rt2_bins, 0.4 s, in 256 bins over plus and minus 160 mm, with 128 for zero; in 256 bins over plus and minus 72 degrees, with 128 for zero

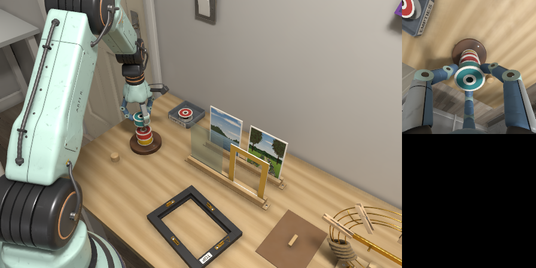R 360 393 125, 0 0 -100, -93 -35 0, 48, tips 0 -32 146, 28 16 147, -28 16 146. Base. Camera 12 -429 841, 43 60 -67, 81 -59 -1

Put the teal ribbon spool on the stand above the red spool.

0 128 128 114 128 128 128 196 128 128 128 128 128 128 128 128 128 128 128 128
